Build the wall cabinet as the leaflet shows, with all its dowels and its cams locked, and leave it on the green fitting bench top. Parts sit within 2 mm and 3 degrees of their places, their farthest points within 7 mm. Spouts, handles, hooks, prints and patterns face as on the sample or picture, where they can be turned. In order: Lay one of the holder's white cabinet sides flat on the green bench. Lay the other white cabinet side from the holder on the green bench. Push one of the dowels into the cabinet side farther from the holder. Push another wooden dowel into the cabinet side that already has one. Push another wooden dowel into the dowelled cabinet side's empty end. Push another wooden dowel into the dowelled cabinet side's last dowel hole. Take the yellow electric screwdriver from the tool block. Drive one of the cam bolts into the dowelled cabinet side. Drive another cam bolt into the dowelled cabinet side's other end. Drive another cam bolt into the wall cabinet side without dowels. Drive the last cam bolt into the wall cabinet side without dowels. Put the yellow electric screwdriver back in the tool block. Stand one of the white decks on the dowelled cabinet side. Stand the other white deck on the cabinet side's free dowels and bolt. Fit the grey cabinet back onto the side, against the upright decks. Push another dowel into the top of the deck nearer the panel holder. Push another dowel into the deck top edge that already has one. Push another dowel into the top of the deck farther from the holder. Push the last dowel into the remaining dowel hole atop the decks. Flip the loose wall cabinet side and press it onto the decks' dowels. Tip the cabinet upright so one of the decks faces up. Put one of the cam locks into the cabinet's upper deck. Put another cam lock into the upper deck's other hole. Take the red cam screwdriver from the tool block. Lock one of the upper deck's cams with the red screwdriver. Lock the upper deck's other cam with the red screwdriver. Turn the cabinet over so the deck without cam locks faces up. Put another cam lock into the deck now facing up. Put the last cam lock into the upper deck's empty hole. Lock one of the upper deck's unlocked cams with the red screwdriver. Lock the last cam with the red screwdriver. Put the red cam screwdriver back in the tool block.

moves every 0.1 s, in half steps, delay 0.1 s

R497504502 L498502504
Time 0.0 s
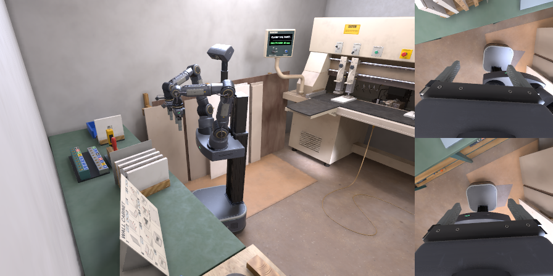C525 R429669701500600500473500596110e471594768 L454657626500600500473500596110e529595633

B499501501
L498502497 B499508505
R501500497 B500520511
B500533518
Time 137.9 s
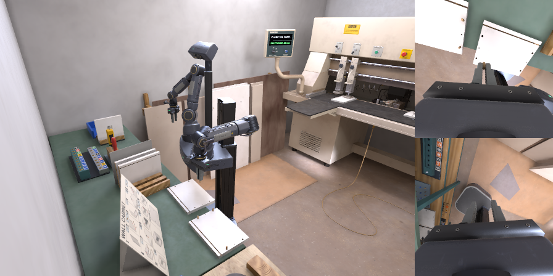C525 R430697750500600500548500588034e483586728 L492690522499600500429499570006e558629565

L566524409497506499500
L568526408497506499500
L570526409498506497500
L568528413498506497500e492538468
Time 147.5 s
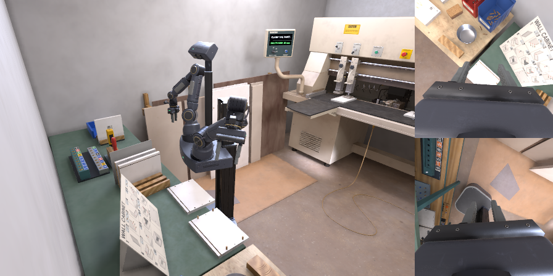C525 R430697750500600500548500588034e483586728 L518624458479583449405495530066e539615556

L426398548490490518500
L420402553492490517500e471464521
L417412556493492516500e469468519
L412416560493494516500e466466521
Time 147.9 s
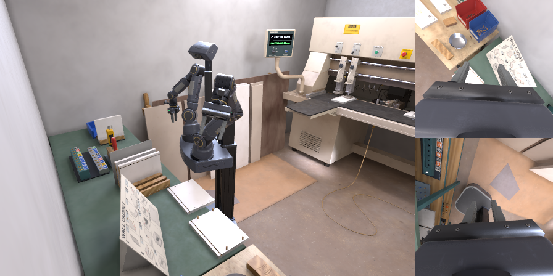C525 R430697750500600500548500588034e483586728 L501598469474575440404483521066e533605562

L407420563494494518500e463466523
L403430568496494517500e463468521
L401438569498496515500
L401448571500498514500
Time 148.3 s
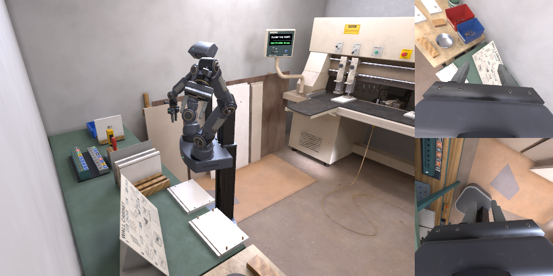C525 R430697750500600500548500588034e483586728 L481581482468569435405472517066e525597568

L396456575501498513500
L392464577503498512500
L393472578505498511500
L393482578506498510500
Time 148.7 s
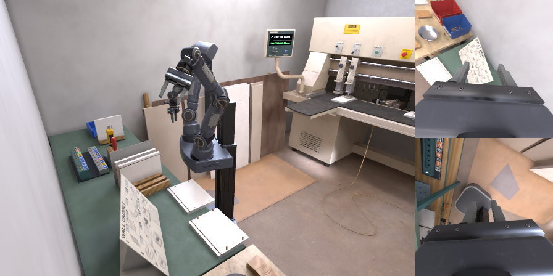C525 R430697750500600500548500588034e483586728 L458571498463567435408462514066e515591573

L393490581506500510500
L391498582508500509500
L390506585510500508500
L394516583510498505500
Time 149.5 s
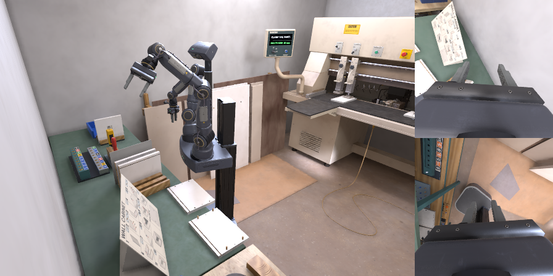C525 R430697750500600500548500588034e483586728 L412574532457571444413452506066e492584585

L409554585517496501500
L413564583519496500500
L418568580520494497500
L423574581521494496500
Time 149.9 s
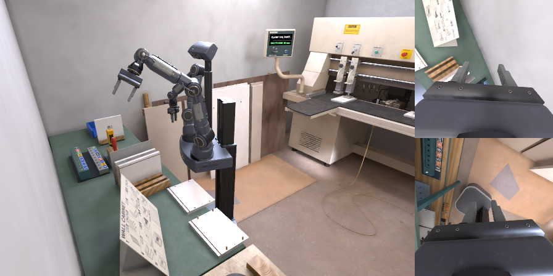C525 R430697750500600500548500588034e483586728 L392586550459578453413451496066e479584594

L427582583523492495500
L435586581522492493500
L439590580522490491500
L445596582524488490500
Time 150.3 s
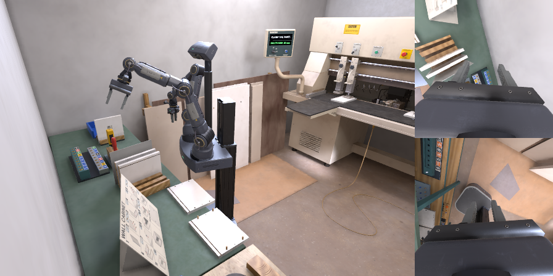C525 R430697750500600500548500588034e483586728 L376603566465586463411457483066e466586599

L451600580523488488500
L460602579525486487500
L467602579524484485500
L473608581524482482500
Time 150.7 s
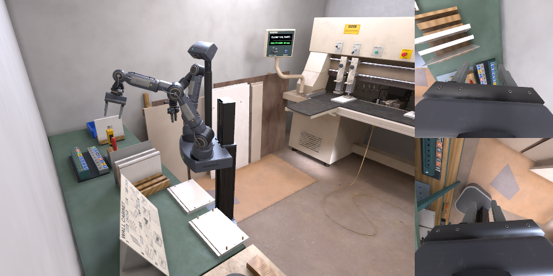C525 R430697750500600500548500588034e483586728 L365625583476594477410469468066e454592604

L480606581524482482500
L488602576523482481500
L493590568520484483500
L495570553515486486500
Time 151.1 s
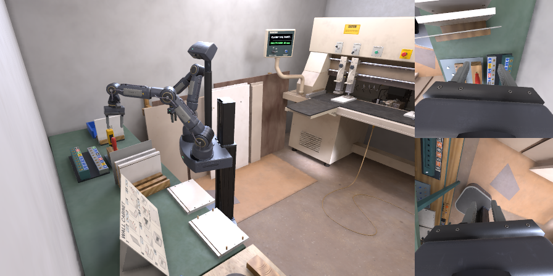C525 R430697750500600500548500588034e484586728 L360648600492599492413489452066e442599608

L497548537511490491500
L498522520
L500506507502500499500
hold
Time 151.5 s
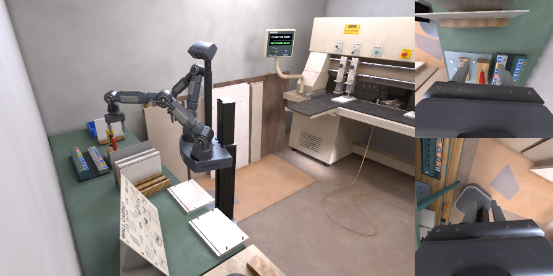C525 R430697750500600500548500588034e484586728 L359660608500600500417500445066e437604610

L501498502500500500500
hold
B501493500
B504481500
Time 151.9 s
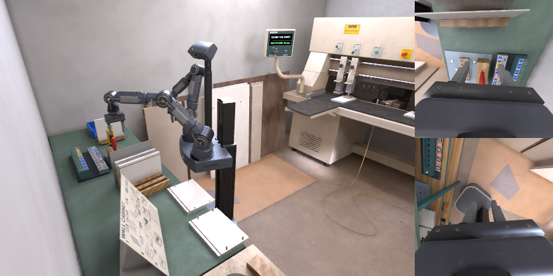C525 R430697750500600500548500588034e484586728 L359660608500600500417500445066e437604610

B506468500
B508455499
B510447499
B511442499
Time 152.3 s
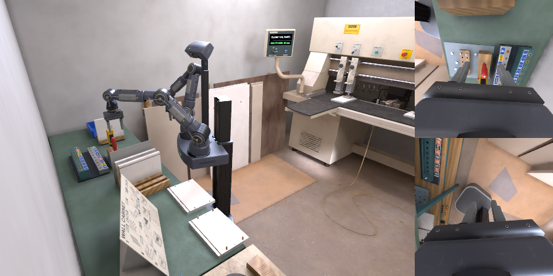C525 R423697764500600500548500588034e477586739 L352660622500600500417500445066e431604621

B511439498
B511440498
B511444499
B510452500
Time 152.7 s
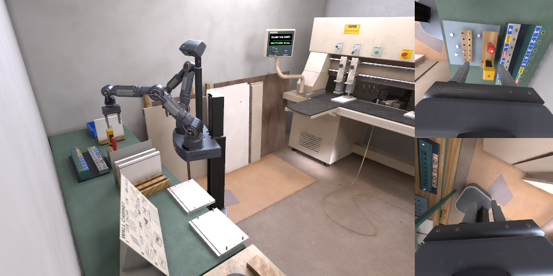C525 R412697788500600500549500587034e467586763 L340659647500600500416500445066e419604644

B509459504
B505468505
B500484499
hold
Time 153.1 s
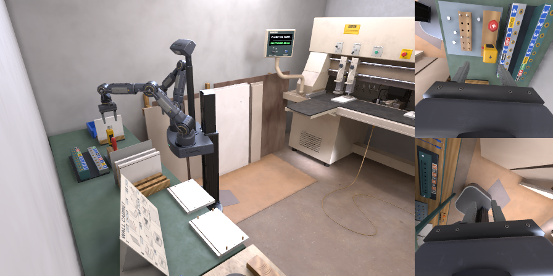C525 R403697802500600499548500587034e461587777 L331659661501600500416500445066e416600661

hold
L505506497
hold
hold
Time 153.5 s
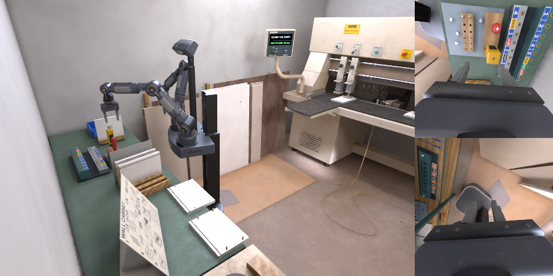C525 R406696800499600500549500587034e462587778 L334659659500600501416500445066e416599662

hold
L502504503
hold
hold
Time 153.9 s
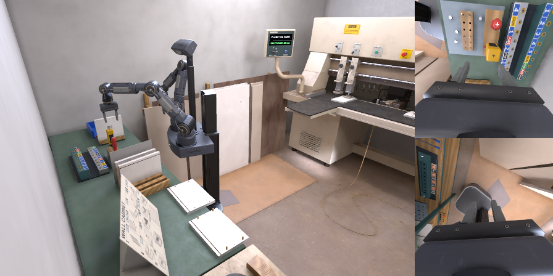C525 R404697801500600500549500587034e460586778 L332660660501600500416501445066e415600663

L504510495
R501504506 L491522489
L481532481500498500500
L480538479
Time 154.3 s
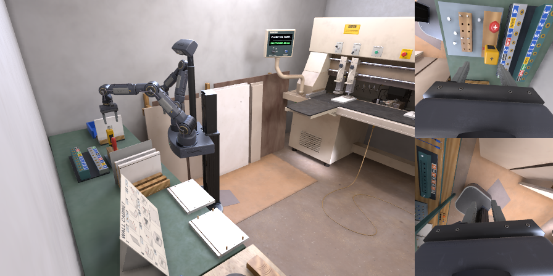C525 R405696801500600500549500587034e461587778 L331662657500600500416500445066e415601662

L488536484
L497528495
L504516500
hold
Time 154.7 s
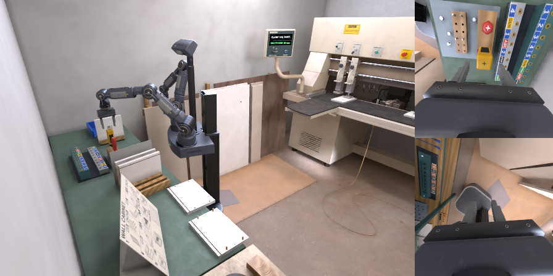C525 R405696801500600500549500587034e461587778 L328669654500600500417501445066e411604660

hold
L503500505
hold
hold
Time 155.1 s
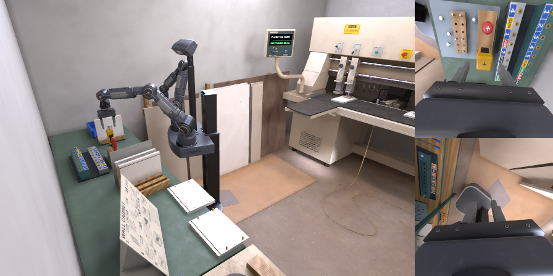C525 R405696801500600500549500587034e461587778 L328669654500600500417500445066e411604660

hold
hold
hold
L507504503
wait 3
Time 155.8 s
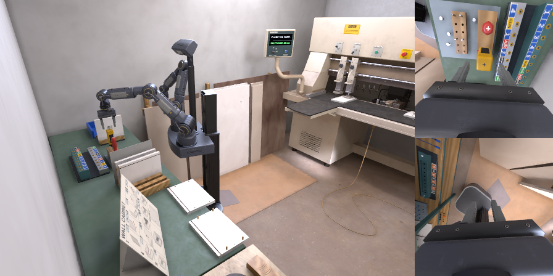C525 R405696801500600500549500587034e461587778 L328669654500600500417500445066e411604660

L501518506498500501500
L499538506
L499556506498500501500
L500568504
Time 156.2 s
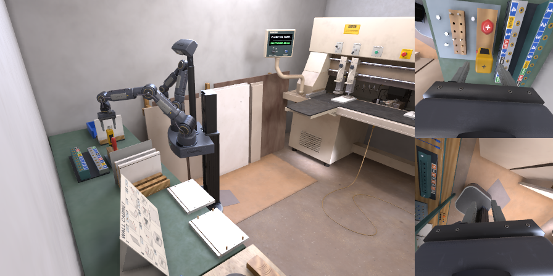C525 R405696801500600500549500587034e461587778 L328674654500600500417500445066e410605661

L502574503
L504570502
L504554502
L504540502500500500460
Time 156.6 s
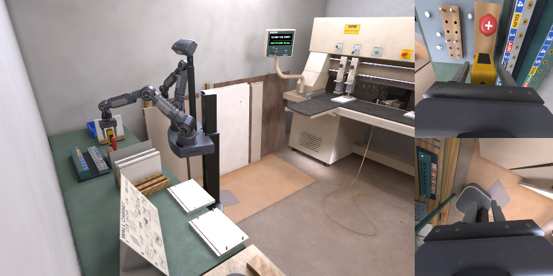C525 R405696801500600500549500587034e461587778 L327689654500600500417500445066e408607661

L504522502500500500460
L505510504498500501460
L505502504498500501460
L503500505500500500460
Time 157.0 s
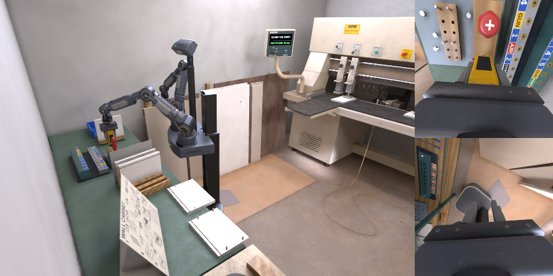C525 R405696801500600500549500587034e461587778 L327694654500600499416499445042e406609661

L502500503500500500490
L502500503501500502490
L505500504499500503490
hold
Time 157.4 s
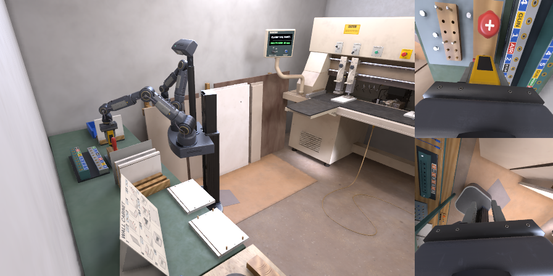C525 R405696801500600500549500587034e461587778 L327694654500600500417500445042e406609661

hold
L502500503500500500500
hold
hold
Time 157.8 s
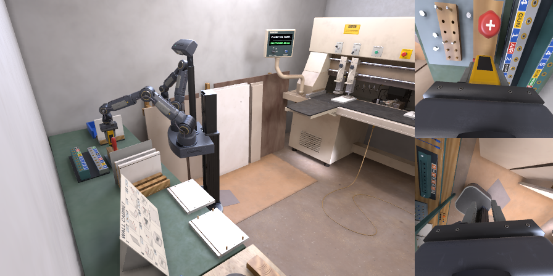C525 R405696801500600500549500587034e461587778 L327694654500600500416499445042e406609661

hold
L504482502
L504460502
L505442504
L505432504
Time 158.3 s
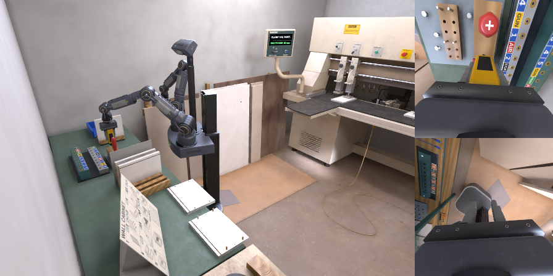C525 R405696801500600500549500587034e461587778 L327690654500600500416500445042e407608661

L505428504
L508428505500502500500
L519440504500510500500
L532454506500518500500
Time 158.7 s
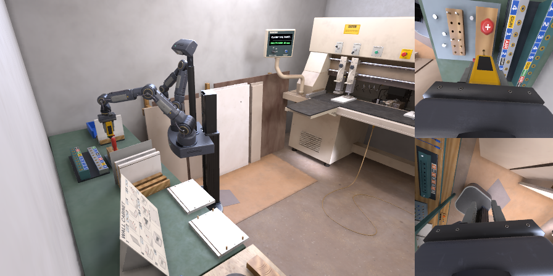C525 R405696801500600500549500587034e461587778 L328675654499600500416499446042e410605661

L545468505498528501500
L556482503497534499500
L561494500499534498500
L562500497500534500500
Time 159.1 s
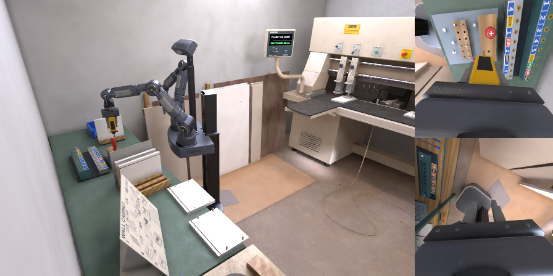C525 R405696801500600500549500587034e461587778 L336668654499600499407499463042e419597659

L566506492500536500500
L568512488499534498500
L569518483499534498500
L568520481500534500500
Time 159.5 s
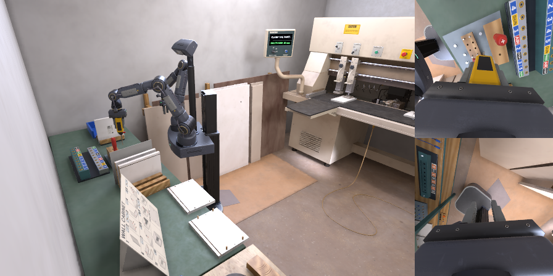C525 R405696801500600500549500587034e461587778 L349669651499600500401499488042e431590653

L565524476500534500500
L559526477499530498500
L542530483499520498500
L524528492499512498500
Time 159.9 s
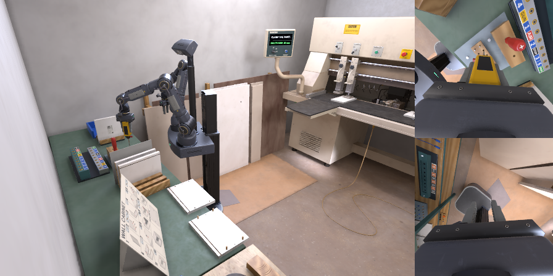C525 R405696801500600500549500587034e461587778 L363675646499600500401499513042e441587646

L510518501
hold
hold
hold
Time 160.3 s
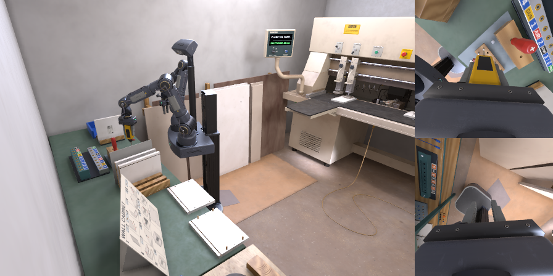C525 R405696801500600500549500587034e460586778 L365679644500600500402500519042e441587645

hold
hold
hold
hold
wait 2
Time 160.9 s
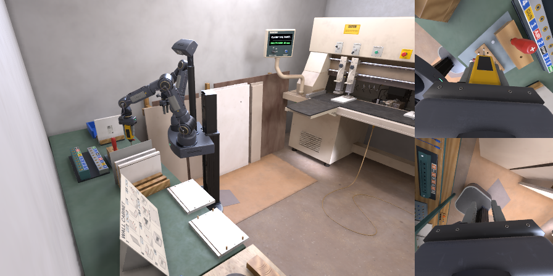C525 R405696801500600500549500587034e461586778 L366679644500600500402500518042e441587645

L503498505
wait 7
L502506503
L502512503
L502514503
L502512503
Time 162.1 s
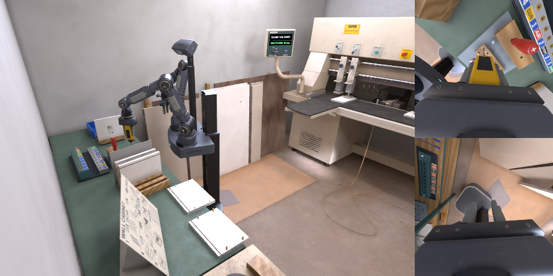C525 R405696801500600500549500587034e461586778 L365680644500600500402500518042e441587645

L503510505
L505508504
L503508505
L502510503
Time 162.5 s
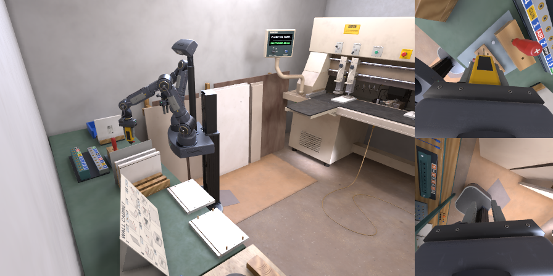C525 R405696801500600500549500587034e461586778 L365683644500600500402500518042e440587645

L502510503498500501500
hold
hold
hold
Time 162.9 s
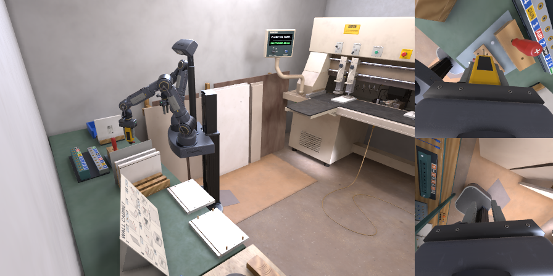C525 R405696801500600500549500587034e460586778 L365684644499600500402499518042e439587646

hold
hold
hold
hold
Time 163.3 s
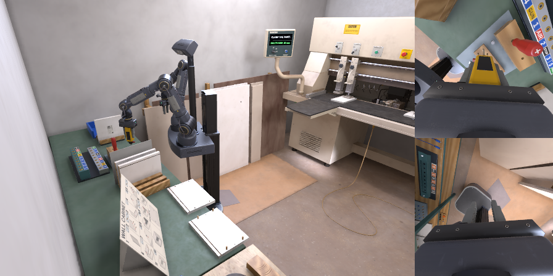C525 R405696801500600500549500587034e460586778 L365684644499600500402499518042e439587646

hold
hold
hold
hold
